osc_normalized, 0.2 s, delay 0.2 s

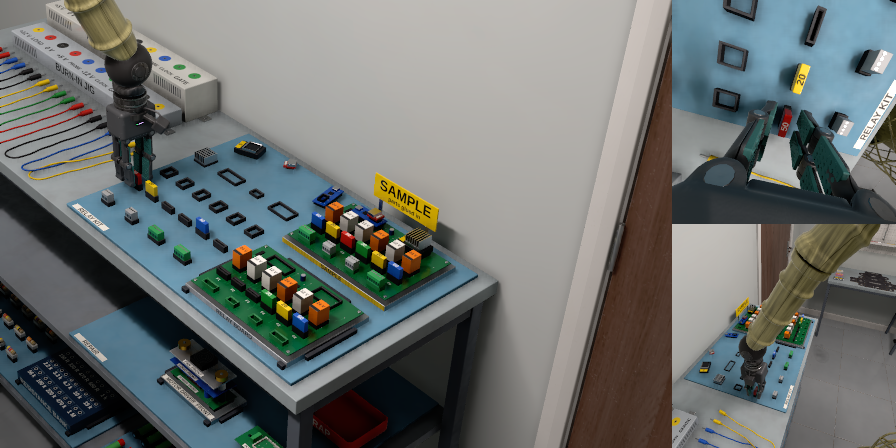R 711 -100 45, -1 -1 -100, -100 5 1, 29. Base. Camera -365 -1565 1147, 63 54 -56, 68 -73 6

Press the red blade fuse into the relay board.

[0.001, 0.000, -0.004, -0.002, 0.005, 0.000, 1.00, 0.000, 0.000, 0.000]
